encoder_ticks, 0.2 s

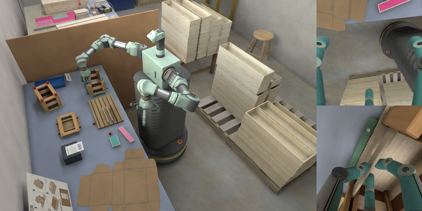R joints 95 65 -107 86 -113 93 4, 485 -468 64, -2 3 -100, -97 23 2, 14, tips 0 -7 146, 17 9 146, -16 10 147. L joints 128 65 -99 111 -117 137 -79, 382 353 319, 0 0 -100, 24 -97 0, 142, tips 0 82 147, 71 -41 147, -71 -41 147. Torso joints 307. Base. Camera 911 1228 1444, -40 -57 -72, -82 58 0
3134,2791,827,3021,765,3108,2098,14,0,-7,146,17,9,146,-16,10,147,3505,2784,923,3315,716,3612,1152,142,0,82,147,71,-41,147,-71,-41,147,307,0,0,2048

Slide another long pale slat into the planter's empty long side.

3108,2790,831,3018,767,3080,2109,0,0,3,141,15,2,144,-15,3,145,3505,2784,923,3315,716,3612,1152,142,0,82,147,71,-41,147,-71,-41,147,307,0,0,2048
